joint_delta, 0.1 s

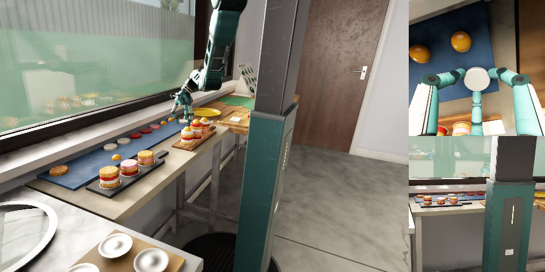R joints 48 24 68 40 -96 87, 419 -268 26, 0 0 -100, -66 -75 0, 50, tips 0 -33 152, 29 17 152, -28 16 152. Torso joints 763. Base. Camera -292 851 426, 43 -83 -35, -88 -47 4

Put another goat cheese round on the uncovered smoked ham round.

R500499509501494506484t500505498i492495498m507496498 B500500500
